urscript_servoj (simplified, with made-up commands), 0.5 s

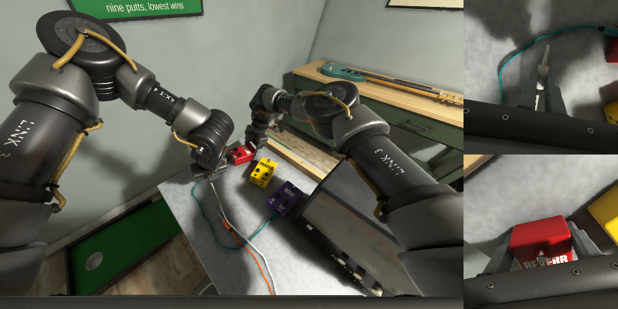R joints 96 -1 -127 47 -59 39 30, 653 -89 21, -8 18 -98, -91 -43 0, 74. L joints 112 0 -119 118 -70 -6 47, 471 87 71, 31 14 -94, 40 -92 -1, 13. Torso joints 673. Base. Camera 129 0 550, 69 0 -72, 0 -100 0
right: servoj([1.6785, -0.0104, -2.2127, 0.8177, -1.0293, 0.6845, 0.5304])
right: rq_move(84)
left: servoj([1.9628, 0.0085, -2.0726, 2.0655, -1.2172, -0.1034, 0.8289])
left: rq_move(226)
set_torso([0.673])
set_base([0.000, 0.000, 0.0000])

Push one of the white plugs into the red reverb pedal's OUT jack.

right: servoj([1.6716, -0.0143, -2.2208, 0.7994, -1.0250, 0.7035, 0.5241])
right: rq_move(107)
left: servoj([1.9829, 0.1936, -2.0598, 2.0412, -1.0270, -0.1590, -0.0190])
left: rq_move(255)
set_torso([0.672])
set_base([0.000, 0.000, -0.0002])
